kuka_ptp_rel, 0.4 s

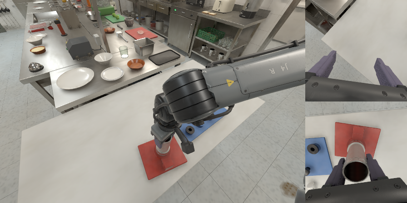R joints 133 36 -112 128 -72 30 165, 371 -148 187, 0 1 -100, -26 96 1, 49. L joints -1 117 18 105 -60 35 -105, 487 413 318, 44 -32 -84, -77 -62 -17, 94. Torso joints 335. Base. Camera 230 -33 615, 59 -28 -76, -43 -91 0

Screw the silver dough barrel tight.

R: PTP_REL {A1 0.03, A2 -0.19, A3 -0.05, A4 -0.09, A5 -0.12, A6 0.14, A7 0.10}
R: GRIP(60.5)
